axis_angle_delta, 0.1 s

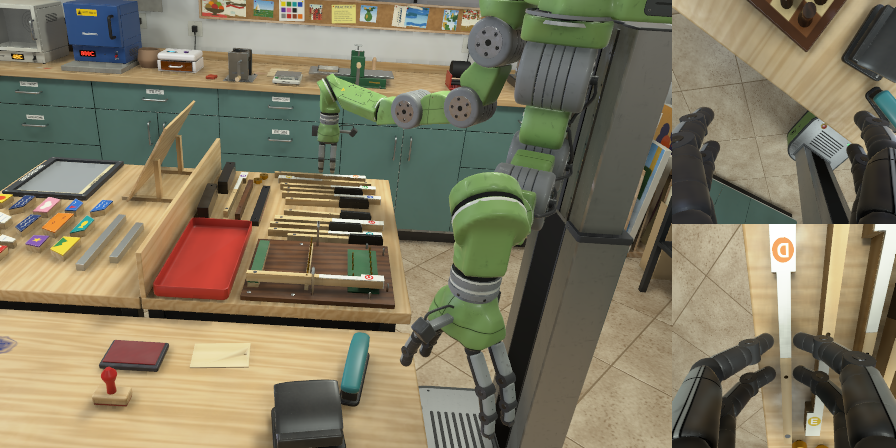R 478 -534 46, 0 0 -100, -1 100 0, 17, tips 18 -17 147, 18 17 147, -18 16 147, -18 -17 146. L 264 586 173, 0 0 -100, 60 -80 0, 126, tips 18 74 147, 18 -74 147, -18 -74 147, -18 74 147. Base. Camera 431 1143 677, 0 -90 -45, -100 -3 6

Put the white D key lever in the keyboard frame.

right position: 0.0 0.1 -1.1; gripper: 1.7; index: 0.0 0.0 0.0; middle: 0.0 0.0 0.0; ring: 0.0 -0.1 0.0
left position: 0.0 0.0 0.0
base: 0.0 0.0 0.0
